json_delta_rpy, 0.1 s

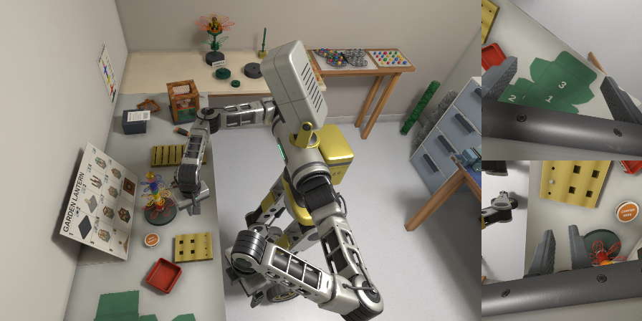R 439 80 1010, -1 0 -100, 94 35 -1, 19. L 335 396 1140, 0 0 -100, -33 94 0, 110. Base. Camera 432 640 1925, -17 -63 -76, -98 20 5

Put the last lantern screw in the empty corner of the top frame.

{"right": {"position": {"x": -6.7, "y": 8.5, "z": -21.7}, "rotation": {"roll": -0.2, "pitch": 0.0, "yaw": 1.4}}}
